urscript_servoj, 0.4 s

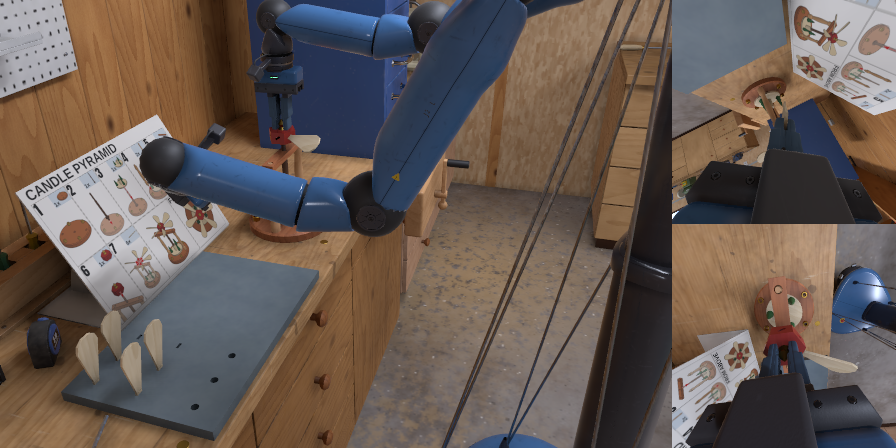R joints -26 59 40 0 -99 89, 662 73 252, 1 1 -100, -89 -46 -1, 14. L joints 34 20 87 54 -97 62, 578 339 210, 48 -64 -60, 83 11 55, 3. Torso joints 836. Base. Camera -293 913 692, 60 -63 -48, -73 -68 -3
servoj([-0.4589, 1.0223, 0.7068, 0.0050, -1.7204, 1.5570]) # right
rq_move(216) # right
servoj([0.5962, 0.3412, 1.5166, 0.9354, -1.6987, 1.0775]) # left
rq_move(247) # left
set_torso([0.836])
set_base([0.000, 0.000, 0.0000])

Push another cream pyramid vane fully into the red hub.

servoj([-0.4588, 1.0227, 0.7050, 0.0052, -1.7189, 1.5569]) # right
rq_move(254) # right
servoj([0.5424, 0.3079, 1.4595, 1.1807, -1.6294, 0.9124]) # left
rq_move(255) # left
set_base([0.000, 0.000, 0.0002])
